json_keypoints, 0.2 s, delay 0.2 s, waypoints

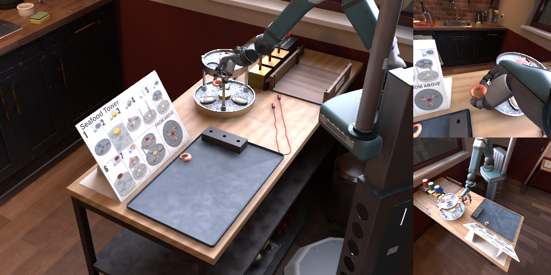R 486 401 1069, -6 57 -82, 100 0 -8, 24, tips 15 19 124, 15 73 125, 6 44 67. Base. Camera -990 1106 2016, 73 -33 -60, -41 -91 -1
{"arm": {"points": [493.7, 332.2, 1166.8, 464.1, 400.8, 1070.3, 508.3, 400.8, 1066.9], "thumb": [14.9, 19.3, 124.1], "index": [15.1, 72.9, 125.2], "middle": [6.4, 44.4, 67.4]}, "base": [0.0, 0.0, 0.000]}

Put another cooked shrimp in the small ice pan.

{"arm": {"points": [530.9, 281.4, 1186.9, 515.0, 351.7, 1089.8, 545.1, 348.3, 1087.1], "thumb": [15.0, 24.2, 123.4], "index": [16.1, 69.0, 124.4], "middle": [6.4, 44.4, 67.3]}, "base": [0.0, 0.0, -0.001]}
